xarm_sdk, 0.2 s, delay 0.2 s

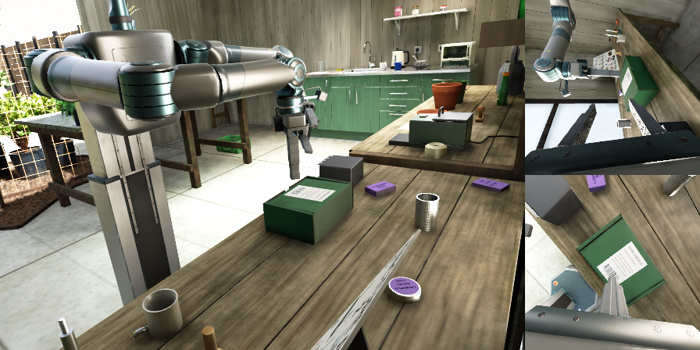R 595 77 129, 0 0 -100, 71 -71 0, 0. L 535 270 175, 62 -77 -17, -26 0 -97, 77. Base. Camera 1081 -648 449, -60 73 -34, 79 61 -9
right.set_servo_cartesian([594.8, 76.6, 129.0, 179.7, -0.1, 44.9])
right.set_gripper_position(0)
left.set_servo_cartesian([534.8, 269.5, 174.9, -99.8, -11.6, -139.4])
left.set_gripper_position(511)
base.move(0.0, 0.0, 0.0)

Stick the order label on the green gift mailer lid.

right.set_servo_cartesian([584.0, -0.2, 179.8, 180.0, 0.2, 44.9])
right.set_gripper_position(298)
left.set_servo_cartesian([534.6, 268.8, 175.0, -99.8, -11.6, -139.4])
base.move(-0.1, -0.1, 0.0)
